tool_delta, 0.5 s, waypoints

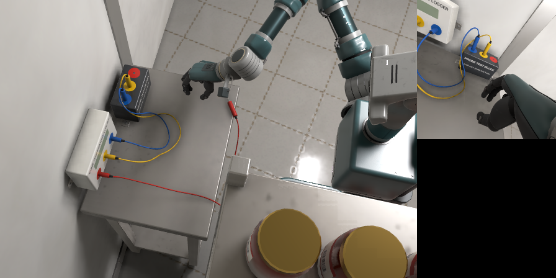R -2 1121 658, -17 98 -10, -90 -11 42, 30, tips 15 24 124, 24 69 125, 6 69 125, -10 40 66, -21 39 59. Base. Camera 1211, 3 91 41, 100 -3 0

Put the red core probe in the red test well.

R459447509517489439500t500500500i500500500m500500499r500500499l499500500 B500500499
